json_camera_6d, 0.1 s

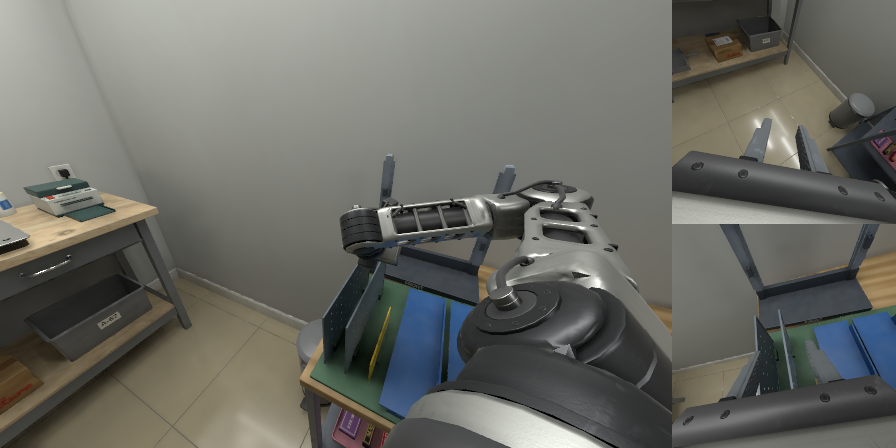R 103 76 547, 31 31 90, 90 21 -38, 58. L -525 420 55, -29 27 92, 92 -18 34, 35. Base. Head -48 28. Camera 521, 0 -88 -47
{"right": {"position": [0.103, 0.076, 0.547], "rotation": [0.306, -0.928, 0.213, 0.899, 0.208, -0.384], "gripper": 0.058}, "left": {"position": [-0.525, 0.420, 0.055], "rotation": [-0.259, -0.946, 0.194, 0.922, -0.183, 0.341], "gripper": 0.035}, "base": [0.000, 0.000, 0.000], "head": [-0.837, 0.488]}

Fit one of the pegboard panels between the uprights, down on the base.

{"right": {"position": [0.105, 0.083, 0.554], "rotation": [0.306, -0.928, 0.213, 0.899, 0.208, -0.384], "gripper": 0.030}, "left": {"position": [-0.525, 0.420, 0.055], "rotation": [-0.259, -0.946, 0.194, 0.922, -0.183, 0.341], "gripper": 0.035}, "base": [0.000, 0.000, 0.000], "head": [-0.836, 0.488]}
